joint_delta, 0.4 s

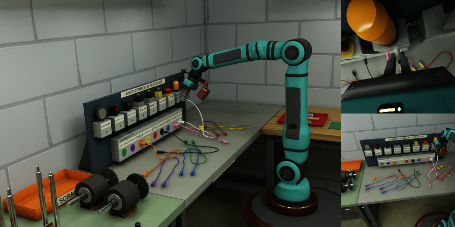R joints -4 -5 108 12 51 168, 699 76 198, 43 19 -88, 21 -97 -10, 14. Camera -695 1761 668, 64 -72 -25, -75 -65 -5

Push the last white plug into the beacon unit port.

R500500500500500501522
